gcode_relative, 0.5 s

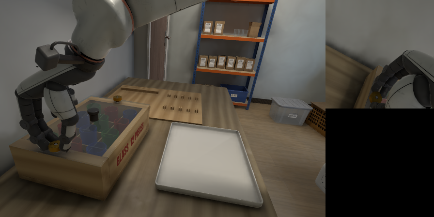R 842 -65 125, 1 1 -100, 94 -33 0, 19, tips 20 45 176, 33 86 178, 9 84 178, -14 61 79, -31 59 72. Base. Camera 632 285 376, -4 -91 -42, -100 2 6

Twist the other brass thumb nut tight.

G91 G1 X-0.5 Y0.4 Z-0.6 A0.0 B0.3 C-15.1 S3.8
